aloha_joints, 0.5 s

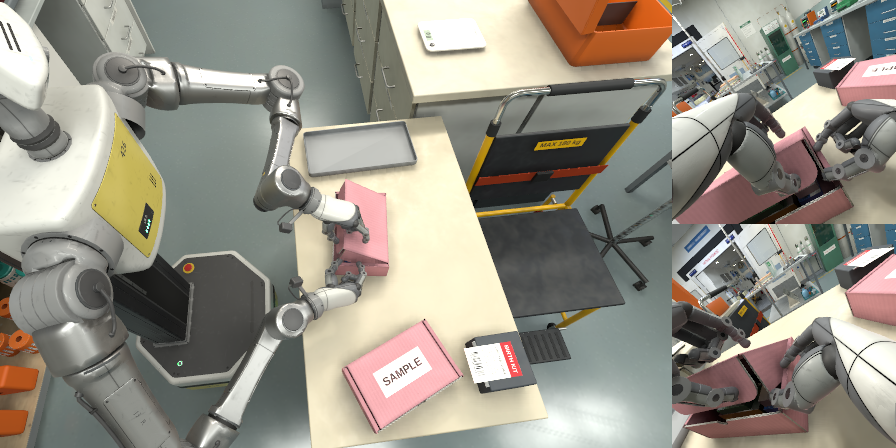R joints 16 50 -54 118 -19 -30 143, 559 -99 841, 28 88 -40, 95 -32 -4, 21, tips 14 24 134, 17 75 135, 7 47 80, -11 44 71. L joints 61 32 -81 123 10 -85 98, 566 -55 891, 24 -18 -95, -95 16 -27, 39, tips 12 -12 134, 16 -88 135, 7 -47 80, -11 -44 72. Torso joints 674. Base. Camera 482 -462 1728, 5 48 -88, 99 -11 0
[1.070, 0.561, -1.416, 2.151, 0.171, -1.485, 1.703, 0.38, 0.012, -0.012, 0.134, 0.016, -0.088, 0.135, 0.007, -0.047, 0.080, -0.011, -0.044, 0.072, 0.277, 0.870, -0.942, 2.062, -0.337, -0.524, 2.505, 0.20, 0.014, 0.024, 0.134, 0.017, 0.075, 0.135, 0.007, 0.047, 0.080, -0.011, 0.044, 0.071, 0.674, 0.000, 0.000, 0.000]

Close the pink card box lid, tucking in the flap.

[1.037, 0.552, -1.449, 2.104, 0.134, -1.438, 1.716, 0.23, 0.013, -0.017, 0.134, 0.016, -0.087, 0.135, 0.007, -0.047, 0.080, -0.011, -0.044, 0.072, 0.372, 0.968, -1.016, 2.010, -0.185, -0.332, 2.470, 0.01, 0.015, 0.031, 0.133, 0.017, 0.070, 0.134, 0.007, 0.047, 0.075, -0.011, 0.044, 0.067, 0.673, 0.000, 0.000, 0.000]
